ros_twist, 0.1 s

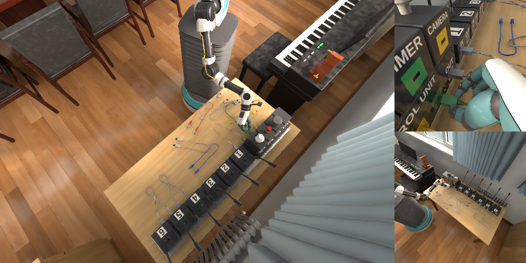R 528 -572 51, 61 -24 -76, -34 -94 3, 4, tips 17 34 124, 17 61 125, 7 45 63, -10 43 56, -22 42 51. Base. Camera 423 -1103 1199, -15 31 -94, 90 44 0

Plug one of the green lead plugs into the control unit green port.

twist: {linear: {x: 0.000, y: 0.000, z: 0.000}, angular: {x: -0.03, y: -0.17, z: 0.00}}
gripper: {position: 0.000}
thumb: {thumb_x: 0.000, thumb_y: 0.000, thumb_z: 0.000}
index: {index_x: 0.000, index_y: 0.000, index_z: 0.000}
middle: {middle_x: 0.000, middle_y: 0.000, middle_z: 0.000}
ring: {ring_x: 0.000, ring_y: 0.000, ring_z: 0.000}
little: {little_x: 0.000, little_y: 0.000, little_z: 0.000}
cmd_vel: {linear: {x: 0.000, y: 0.000}, angular: {z: 0.00}}
